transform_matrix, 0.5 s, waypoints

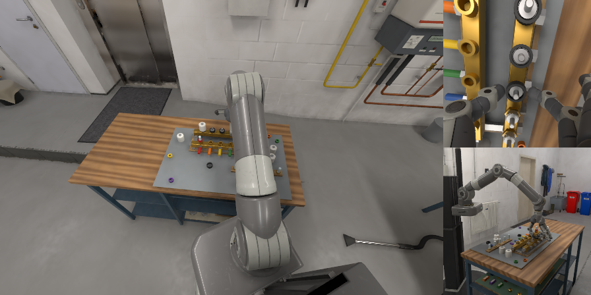R 695 -222 101, 1 0 -100, 91 -41 1, 39, tips 0 -33 176, 30 107 170, 0 29 178, -30 112 168. Base. Head -22 51. Camera 11 128 861, 59 -24 -77, -38 -92 0
matrix: 0.409 0.912 0.006 0.695 0.912 -0.409 -0.002 -0.222 0.001 0.006 -1.000 0.101; gripper: 0.039; thumb: 0.000 -0.033 0.176; index: 0.030 0.107 0.170; middle: 0.000 0.029 0.178; ring: -0.030 0.112 0.168
base: 0.000 0.000 0.000
head: -0.390 0.886

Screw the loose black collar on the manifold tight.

matrix: -0.399 0.917 -0.001 0.695 0.917 0.399 -0.002 -0.222 -0.001 -0.002 -1.000 0.101; gripper: 0.030; thumb: 0.000 -0.028 0.176; index: 0.030 0.125 0.157; middle: 0.000 0.025 0.178; ring: -0.030 0.124 0.157
